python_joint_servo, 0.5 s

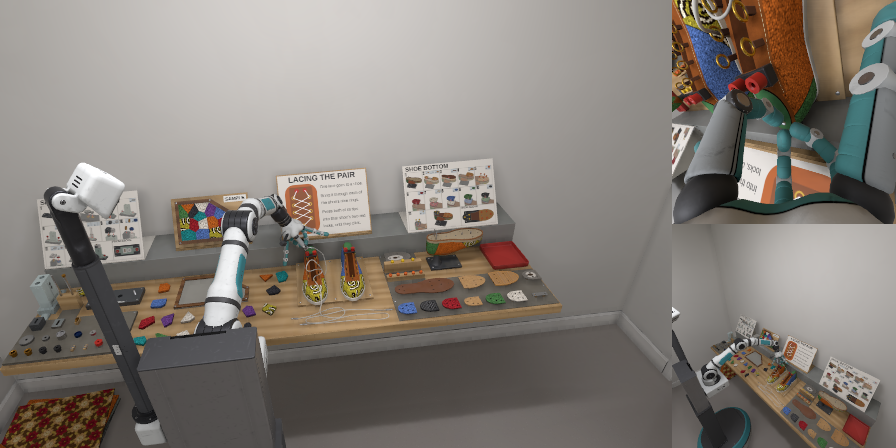R joints 12 53 62 -31 64 -12, 733 -257 129, -2 -47 -88, 97 20 -13, 14, tips 0 -15 132, 112 -36 130, 9 12 133, -8 12 133, -107 -35 135. Torso joints 693. Base. Camera -833 -279 1203, 85 -6 -53, -10 -99 -5
arm.servo_j([0.204, 0.933, 1.073, -0.541, 1.111, -0.201])
arm.gripper.move(0.014)
arm.move_thumb(0.000, -0.015, 0.132)
arm.move_index(0.112, -0.036, 0.130)
arm.move_middle(0.009, 0.012, 0.133)
arm.move_ring(-0.008, 0.012, 0.133)
arm.move_little(-0.107, -0.035, 0.135)
torso.move(0.693)
base.move(0.000, 0.000, 0.000)

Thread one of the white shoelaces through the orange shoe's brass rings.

arm.servo_j([0.305, 0.959, 0.961, -0.245, 1.167, -0.223])
arm.move_thumb(0.000, -0.014, 0.132)
arm.move_index(0.113, -0.037, 0.129)
arm.move_little(-0.111, -0.036, 0.131)
